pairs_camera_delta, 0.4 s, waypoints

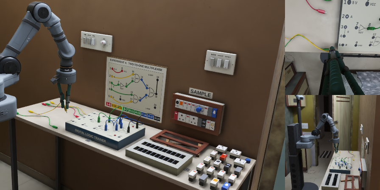R -416 58 1667, -10 94 33, 97 2 22, 15. Base. Camera 682, 7 -96 -28

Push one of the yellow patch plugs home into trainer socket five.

position x=+37 y=-25 z=-25 rotation rx=+22.1 ry=-6.5 rz=+17.1 grip=-15 | base forward=+0 left=+0 turn_left=+0.0
